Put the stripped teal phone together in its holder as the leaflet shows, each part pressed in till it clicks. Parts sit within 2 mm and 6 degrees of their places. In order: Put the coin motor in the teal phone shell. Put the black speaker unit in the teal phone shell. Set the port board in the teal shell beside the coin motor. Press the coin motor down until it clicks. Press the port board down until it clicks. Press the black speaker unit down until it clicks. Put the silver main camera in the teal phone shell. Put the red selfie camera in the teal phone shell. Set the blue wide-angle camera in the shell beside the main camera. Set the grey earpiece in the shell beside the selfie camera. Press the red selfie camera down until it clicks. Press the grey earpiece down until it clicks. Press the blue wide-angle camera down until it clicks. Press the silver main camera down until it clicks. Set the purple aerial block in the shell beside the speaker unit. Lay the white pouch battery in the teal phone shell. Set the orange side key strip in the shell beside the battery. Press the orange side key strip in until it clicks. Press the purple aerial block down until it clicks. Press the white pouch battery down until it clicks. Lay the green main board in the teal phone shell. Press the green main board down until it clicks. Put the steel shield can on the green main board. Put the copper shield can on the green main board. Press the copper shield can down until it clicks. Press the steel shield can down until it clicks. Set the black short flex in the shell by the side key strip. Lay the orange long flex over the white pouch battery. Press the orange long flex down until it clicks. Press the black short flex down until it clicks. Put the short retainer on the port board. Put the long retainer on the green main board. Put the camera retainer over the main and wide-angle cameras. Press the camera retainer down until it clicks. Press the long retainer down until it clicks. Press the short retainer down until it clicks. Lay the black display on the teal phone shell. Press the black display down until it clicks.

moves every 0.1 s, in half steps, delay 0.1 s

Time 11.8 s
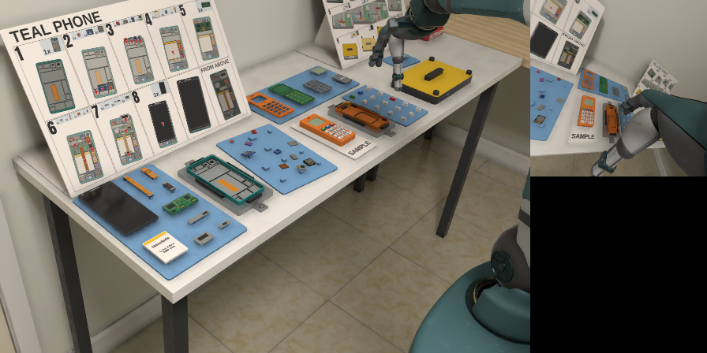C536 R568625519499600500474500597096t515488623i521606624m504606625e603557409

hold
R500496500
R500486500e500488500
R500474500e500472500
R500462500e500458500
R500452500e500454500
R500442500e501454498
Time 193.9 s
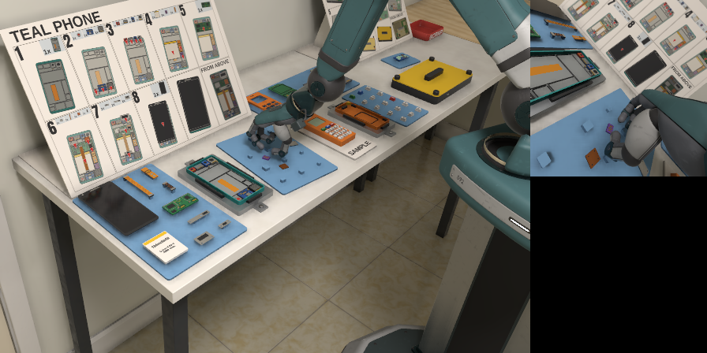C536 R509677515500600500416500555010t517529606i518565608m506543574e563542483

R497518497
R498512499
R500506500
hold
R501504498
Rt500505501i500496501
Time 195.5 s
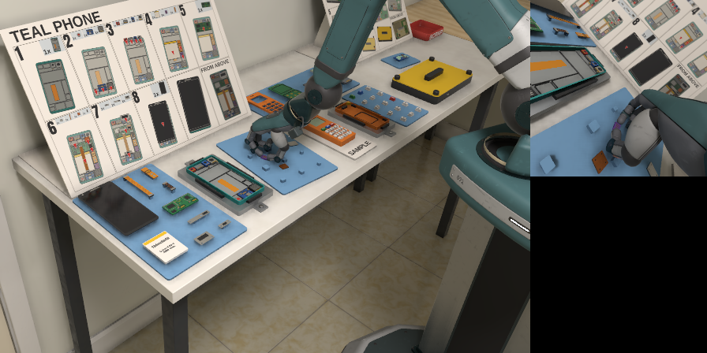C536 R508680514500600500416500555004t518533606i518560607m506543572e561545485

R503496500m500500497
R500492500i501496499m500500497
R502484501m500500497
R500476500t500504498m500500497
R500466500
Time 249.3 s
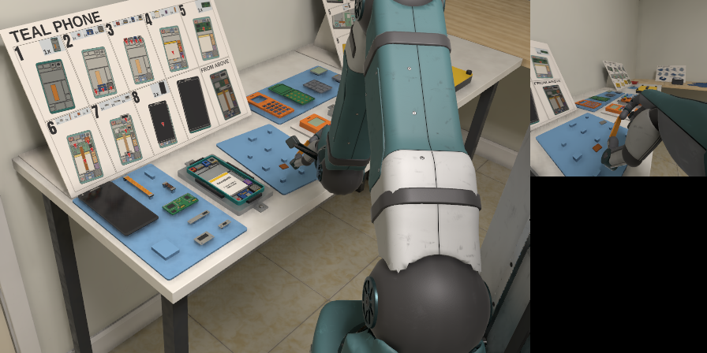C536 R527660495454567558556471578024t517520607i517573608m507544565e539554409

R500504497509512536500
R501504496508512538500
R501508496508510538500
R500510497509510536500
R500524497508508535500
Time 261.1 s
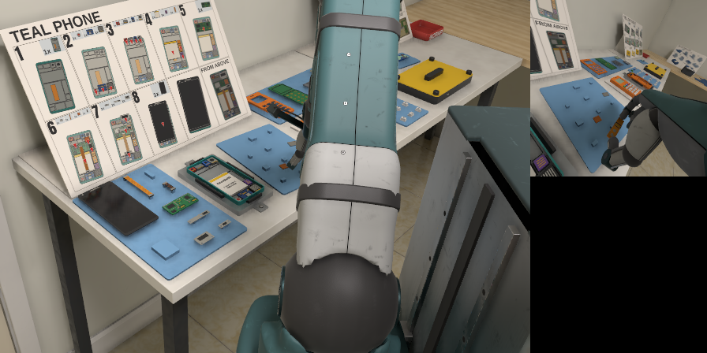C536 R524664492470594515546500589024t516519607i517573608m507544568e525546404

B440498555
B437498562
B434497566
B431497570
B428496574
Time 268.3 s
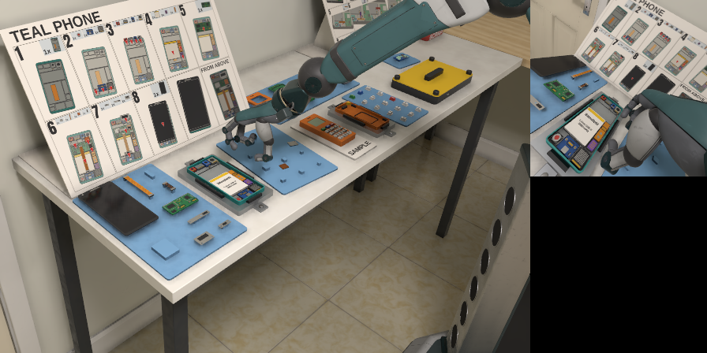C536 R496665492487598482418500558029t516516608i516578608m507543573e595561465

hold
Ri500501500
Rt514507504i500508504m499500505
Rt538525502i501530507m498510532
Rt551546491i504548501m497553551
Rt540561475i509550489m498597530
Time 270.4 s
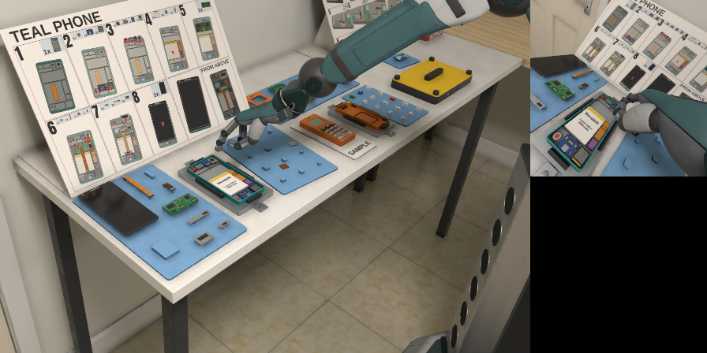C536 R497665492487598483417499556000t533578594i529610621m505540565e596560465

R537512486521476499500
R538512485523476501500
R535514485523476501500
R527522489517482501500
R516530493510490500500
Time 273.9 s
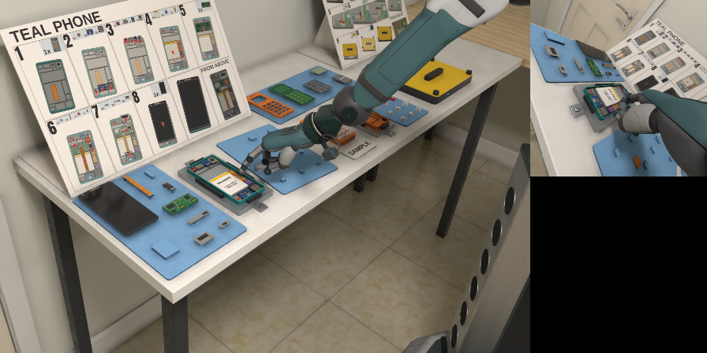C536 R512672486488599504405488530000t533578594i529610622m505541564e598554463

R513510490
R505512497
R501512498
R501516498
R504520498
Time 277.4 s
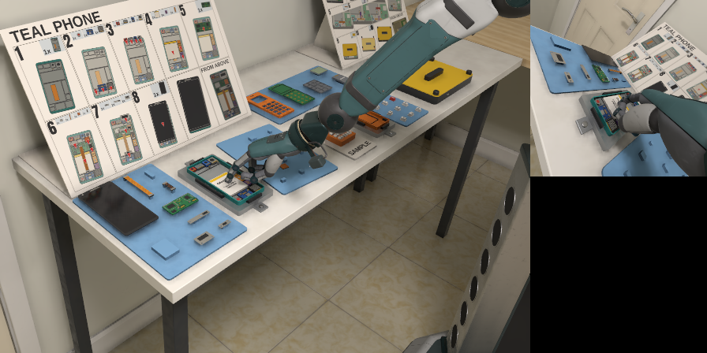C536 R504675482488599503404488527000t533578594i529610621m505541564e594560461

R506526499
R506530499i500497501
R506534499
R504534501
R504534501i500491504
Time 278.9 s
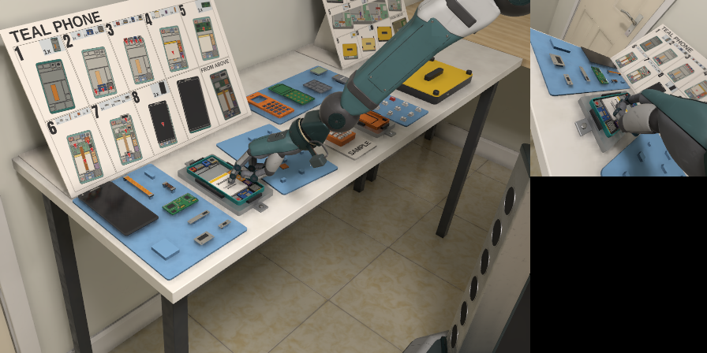C536 R504673482487599503405487527000t533578594i529601625m505541564e595558461

Ri500508497
hold
R500496500
R500482500
R500470500
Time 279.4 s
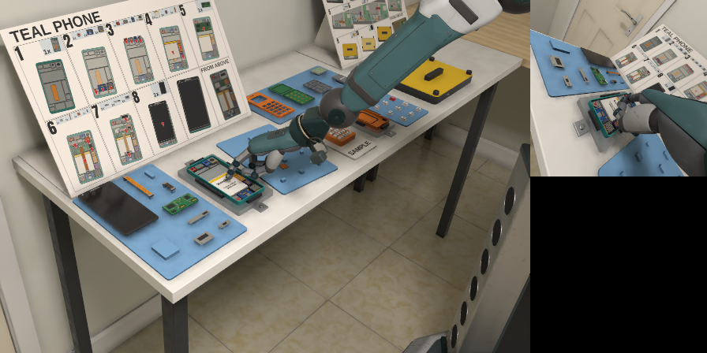C536 R504672482488599503404488527000t533578594i529609622m505541564e596557461

R500476500
R500490500
hold
hold
hold
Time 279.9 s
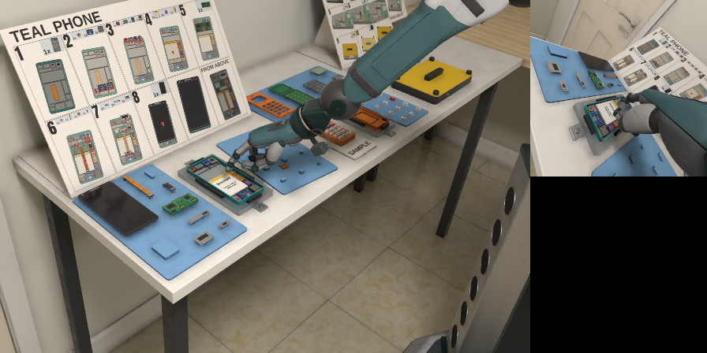C536 R504668482488599503404488527000t533578594i529609621m505541564e597555460

Rt500493508i498500501
Rt497472524i493499501m501500503
Rt491443531i491497502m501502507
Rt487422521i490496502m501501507
Rt486440508i492497501m501501505
Rt490460497m500502504
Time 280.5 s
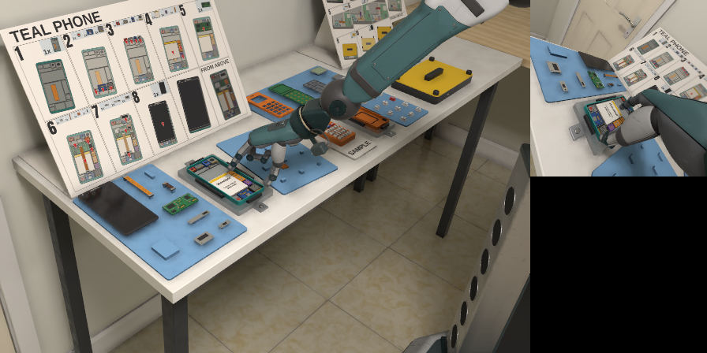C536 R504668482488599503404488527045t523514627i518607623m506542571e597555460

Ri498499500
hold
Rt499497499
R500492500
R500478500
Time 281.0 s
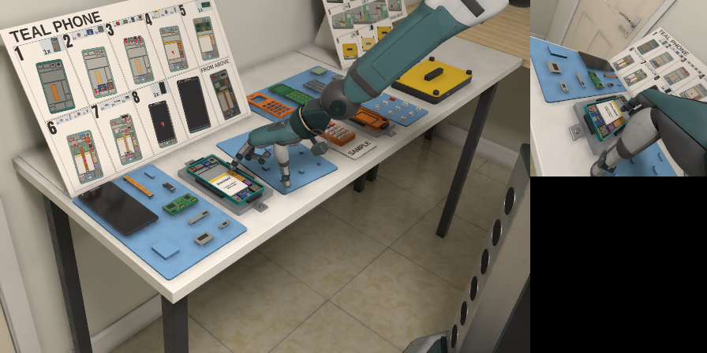C536 R504668482488599503404488527071t515488623i515606624m506543574e597555460

R500474500
hold
R500496500
hold
hold
B502500498
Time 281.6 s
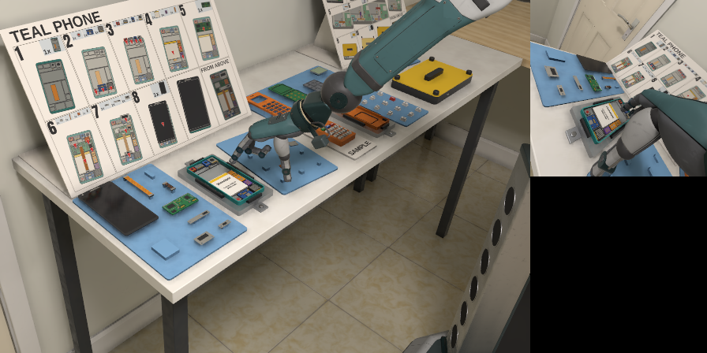C536 R504664482488599503404488527072t515488623i515606624m506544574e599553460

B510500493
B522500485
B535499477
R500500497 B546499469
B556498462
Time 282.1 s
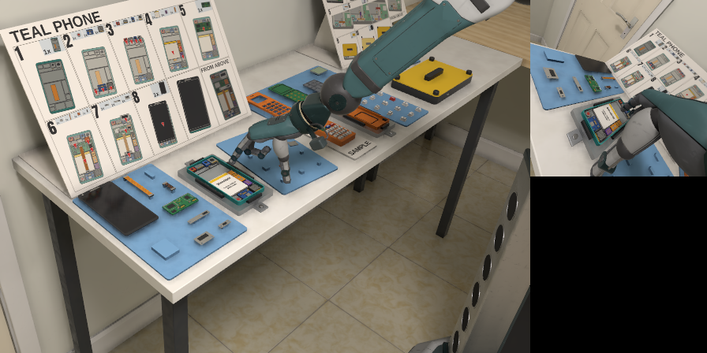C536 R504664480488599503405488530072t515488623i515606624m506544574e597553455

R500500500 B562498458
B567497455
B569497454
B568497454
B565497457
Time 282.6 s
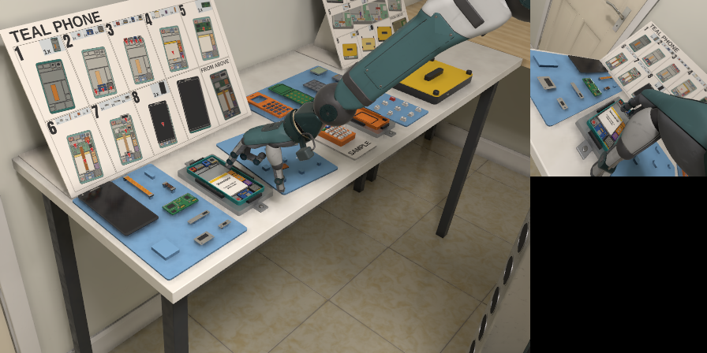C536 R501664475489599505411488544072t515488623i515606624m506544574e590553435

B560498461
B551498467
B541499473
R502500501 B529499480
B516500490
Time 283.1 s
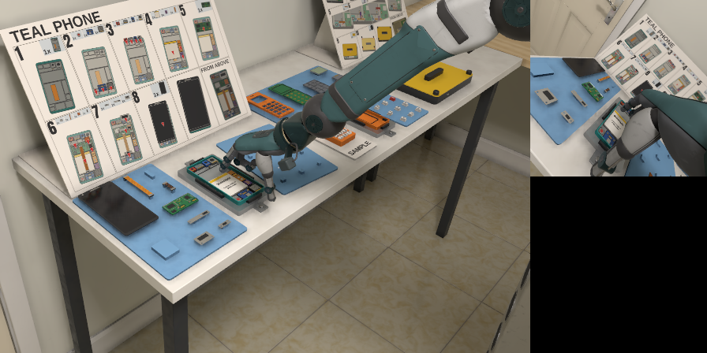C536 R498664469490599507418488556072t515488623i515606624m506544574e580553418

R500500500
hold
R500500500
hold
hold
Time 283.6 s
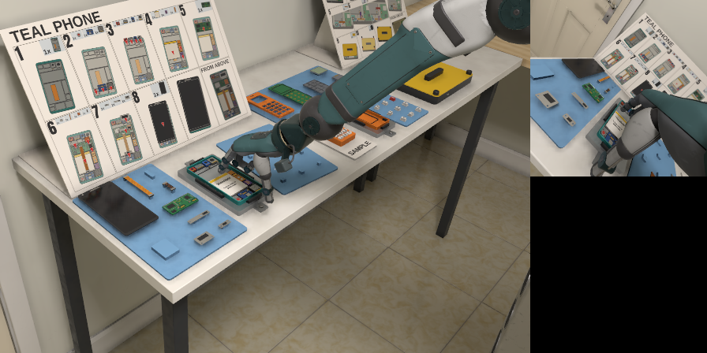C536 R497664468490599507419488557072t515488623i515606624m506544574e579553416

hold
R487502500497502500500t500503501i500494502
R470506499494504501500t500512501i500482498
R450510501489506501500t500511501
R435514501486508501500t500512500i500488493
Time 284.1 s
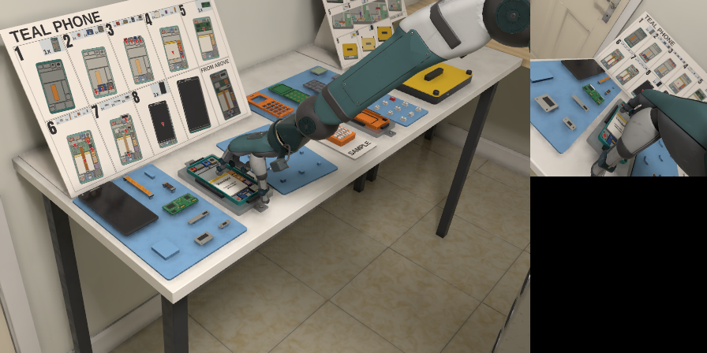C536 R494664468490599505419489558064t515492624i515598625m506544574e577554416

R421516502483510502500t500509496i501488484
R413518501483512502500t500511489i501489486
R419518501483512502500t500512483i501491490
R433516499486510501500t500510486i500498498
R456518500492506501500t500505496i500498499
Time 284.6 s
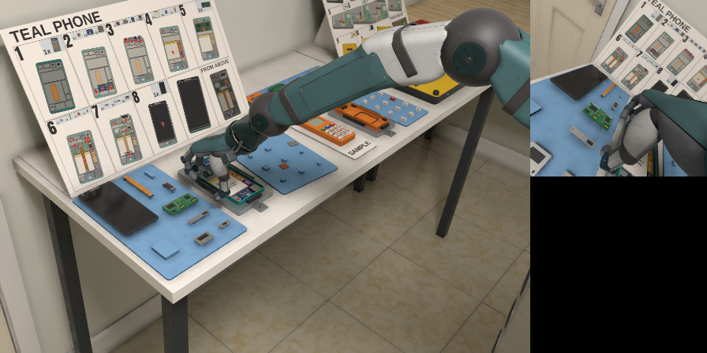C536 R475669468489599491425498566033t516511615i516576608m506544574e568570417

R476520498496504502500t500500503i501495499m500500498
R488516498t500503498i500498500m500500501
Rt500502496m500500501
Rm500500501
Rt501502498i500501500
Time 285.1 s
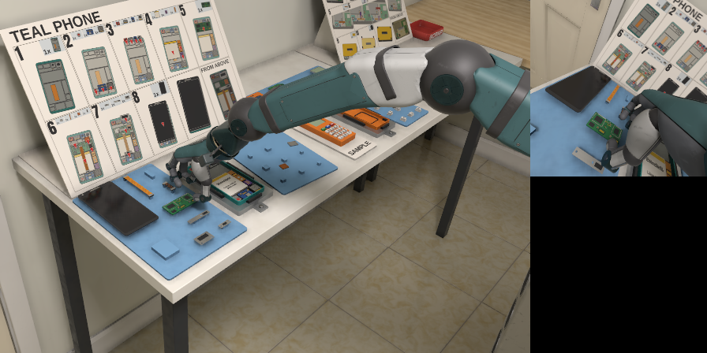C536 R468673468488599487427500569025t516518608i517572607m506543574e565579418

R498500499t501502500
R491508492500498500500
R483518489t500501500
R485524490500498500500
R489522494
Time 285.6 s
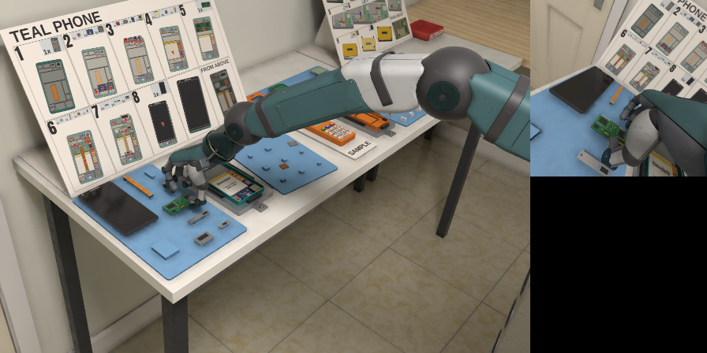C536 R466675466489598487427500568023t517520606i517573607m506544574e564581417

R495516496
R498512499
R500508500
hold
hold
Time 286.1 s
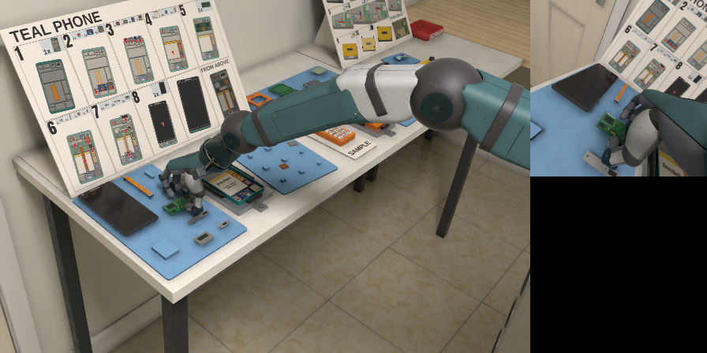C536 R465678466488598487426500568023t517521606i517573607m506544574e563585417

Rt500505500i500495500
hold
Ri501495500
Ri501495500
Rt500497500i500499500
Rt500500499i500498499m500500499
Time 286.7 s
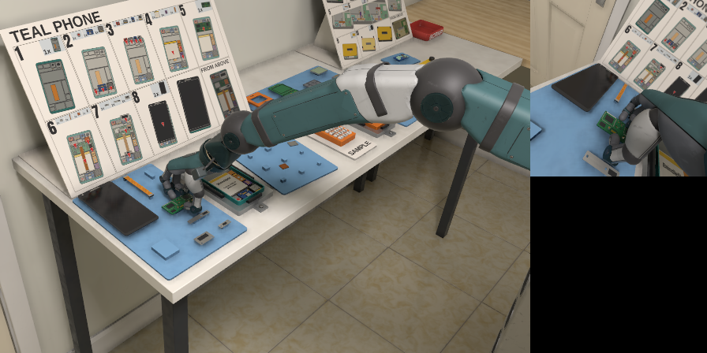C536 R465678466488598487426500568016t517525607i517568608m506544574e563585417

Rt500503498i500497498m500500497
Rt501506499i501494498m500500497
Rm500500497
R500496500m500500497
R501492498t500505498m500500497
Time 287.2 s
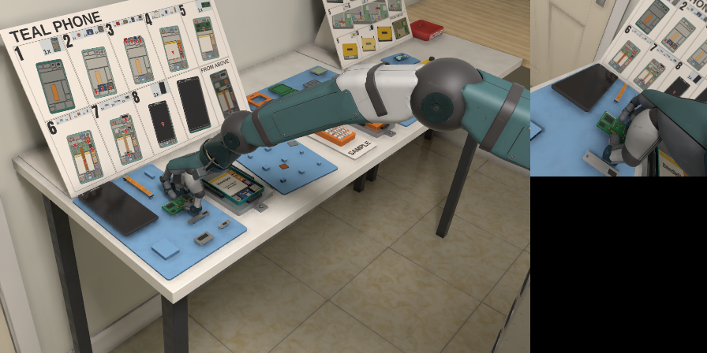C536 R465678466488598487426500568016t517524607i517568608m506544571e563585417

R500484500m500500497
R500476500m500500497
R500466500
R501456498m500500497
R500452500
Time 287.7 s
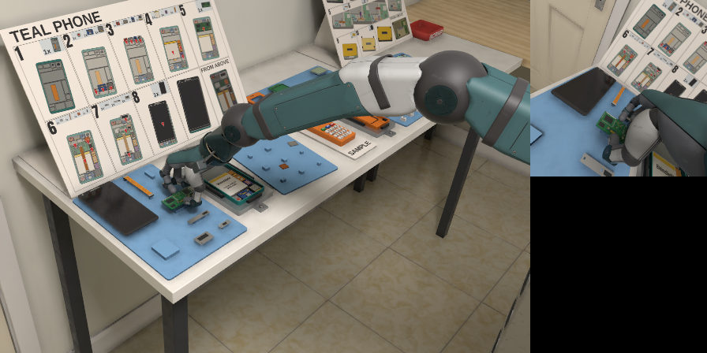C536 R465674466488598487426500568016t517524607i517568608m506544567e563582417

R500458500
R500474500m500501498
R500488500
hold
hold
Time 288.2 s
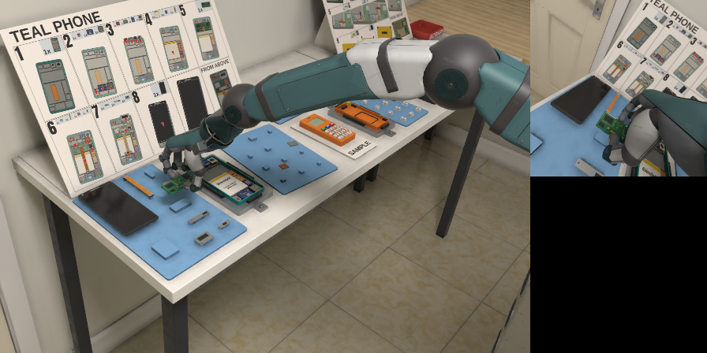C536 R465665466488598487426500568017t517524607i517568608m506544563e565577416

hold
hold
hold
R500500497
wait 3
B496500501
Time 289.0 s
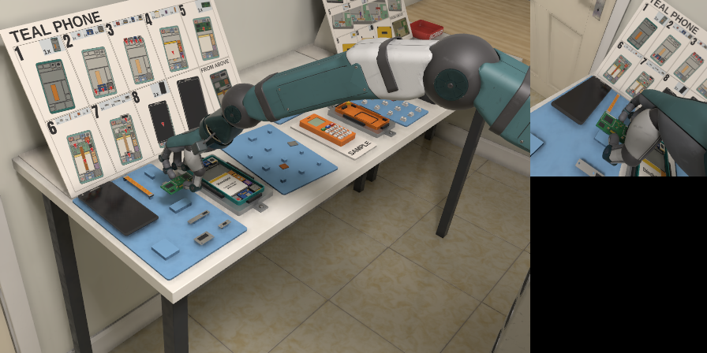C536 R465665465488598487426500568017t517524607i517568608m506545563e565576416

B485500502
B469500503
B454500505
B445500506
B443499507
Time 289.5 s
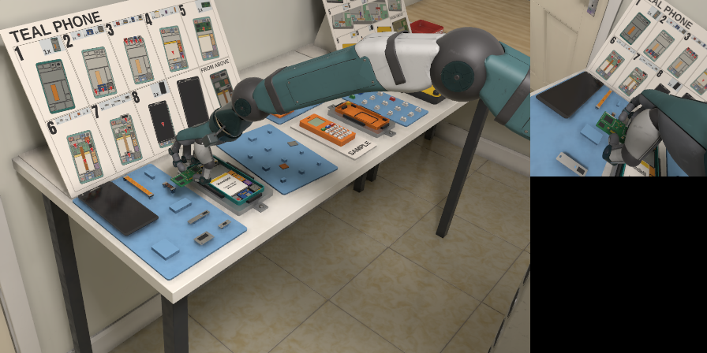C536 R471665474488598487426500567017t517524607i517568608m506545563e570576425

B447499506
B457500504
R498500499 B471500501
B487500501
hold
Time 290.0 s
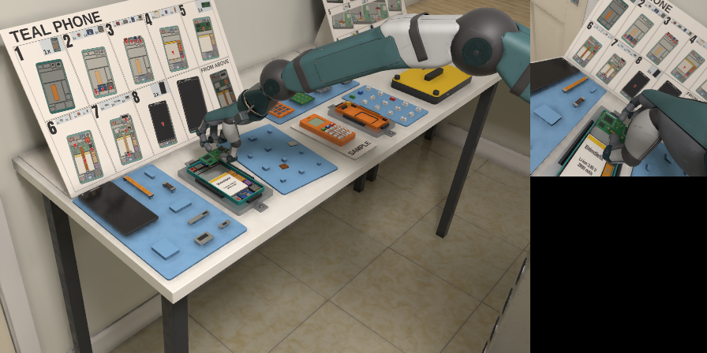C536 R481665492488598486425500566017t517524607i517568608m506545563e582577445

hold
hold
hold
hold
Rt498505497
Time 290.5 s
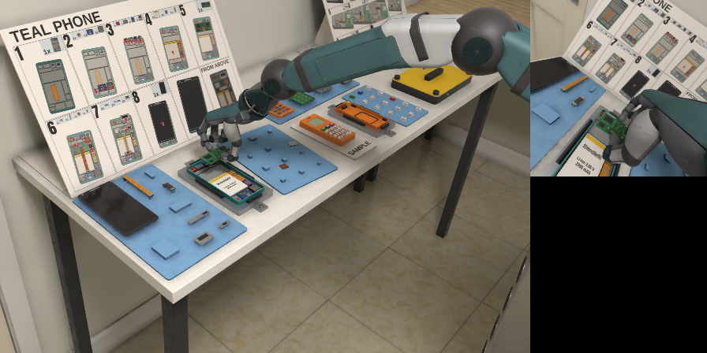C536 R481665492489598487425500566017t517524607i517568608m506545563e582577445

hold
hold
hold
R497512500
R496524502499502502500
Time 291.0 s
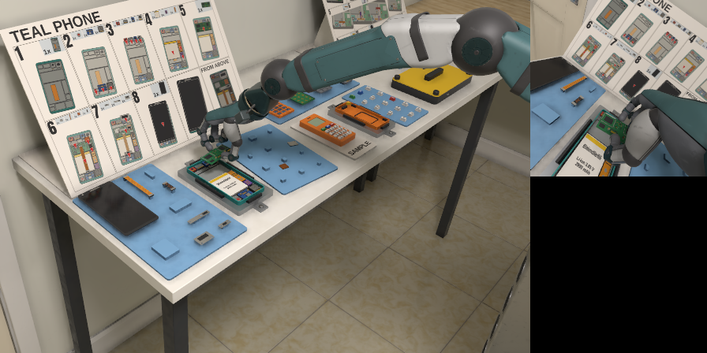C536 R481665493489598487425500566016t516525607i517568608m506545563e582577445

R496534502
R496532502499502502500
R496526502499502502500
R496520502499502502500
R497512500
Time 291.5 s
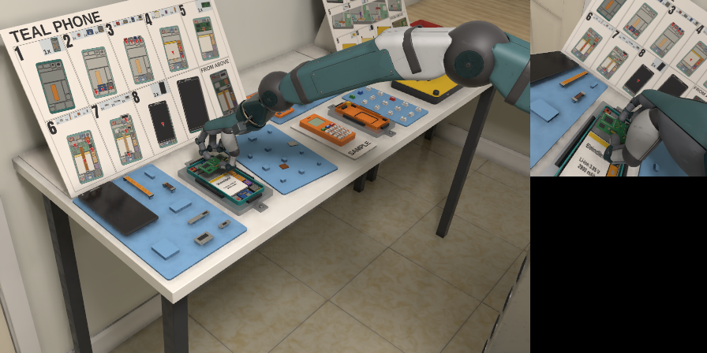C536 R480672493488598486426500567016t516525606i517568608m506545563e580582446

hold
hold
Rt500504498
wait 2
R502498501
hold
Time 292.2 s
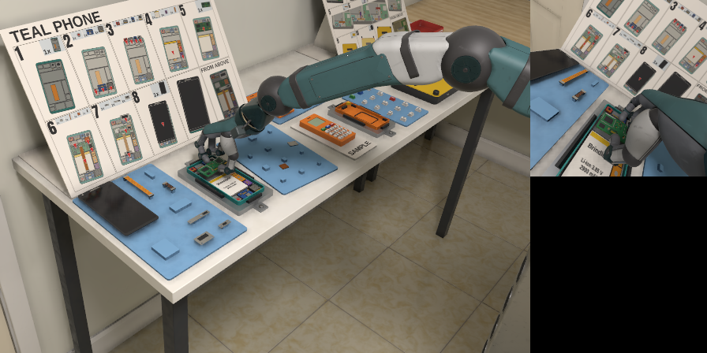C536 R480674493487598486426500568016t516525606i517568608m506545563e580584446

hold
hold
R500506500497504503500
R500510500496508505500
R500510500496508505500
R500508500
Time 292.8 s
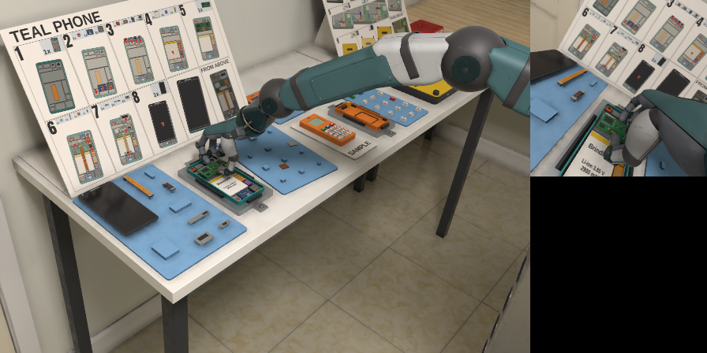C536 R480675493485598485429500570016t516525606i517568608m506545563e580584446

R500508500499502502500
hold
R500502500
Rt501503499i501495498
Rt500501499i500498499
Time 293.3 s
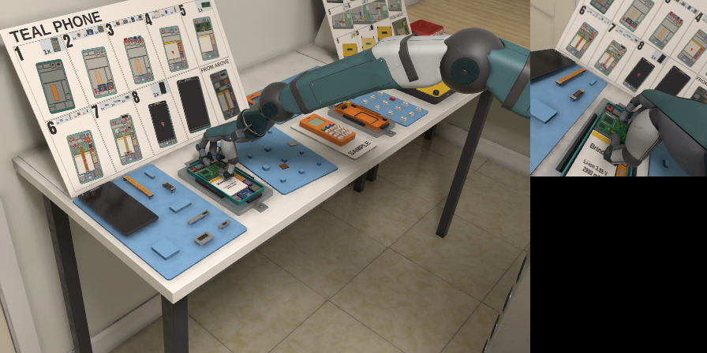C536 R480676493483597484430500571016t516525606i517568608m506545563e580585446

Rt500499500i500501500
Rt499496500i500504500
hold
Ri499504500
hold
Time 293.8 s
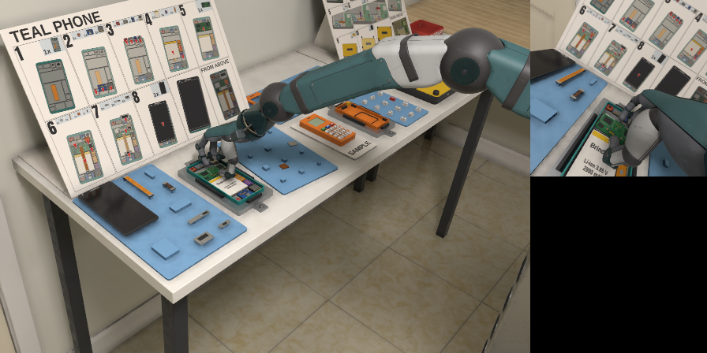C536 R480676493483597484430500571022t516521607i517571608m506545563e580585446

hold
R500498500
R500492500i500502500m500500501
R501484498i500501500m500499505
R507472501t501500500i500500499m500500506
R514464501500502500500i500499500m500500506
